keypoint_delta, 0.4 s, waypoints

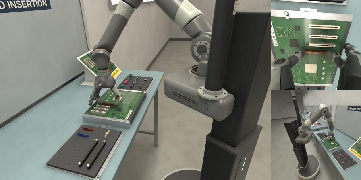R -185 508 877, 0 100 0, -95 0 31, 68, tips 0 -47 175, 30 99 175, 0 44 177, -30 99 175. Base. Camera 575, -3 45 89, 100 6 0

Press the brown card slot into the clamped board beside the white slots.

R500502500485500504514500495t500512498i500500500m500482497r500500500 B500500500
